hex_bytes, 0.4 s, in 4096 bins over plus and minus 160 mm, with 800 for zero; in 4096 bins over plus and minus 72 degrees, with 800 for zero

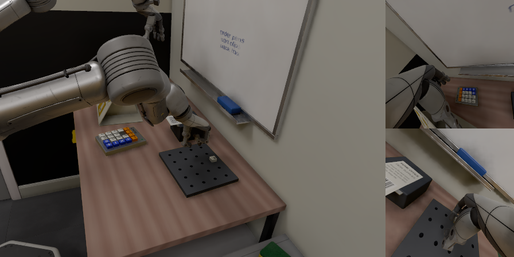R 50 554 807, -1 100 -5, 91 3 41, 12, tips 16 31 122, 18 71 124, 7 47 80, -10 43 71. L -140 265 1131, 0 100 0, -38 0 -92, 104, tips 9 10 133, 25 -112 135, 6 -113 135, -11 -113 131. Base. Camera 1379, 4 51 86, 100 -8 0

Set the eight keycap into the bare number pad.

5F1A738827E67F9828E09800800800800800800800800800800800800806801800800800800000800800800800800800800800800800800800800800800
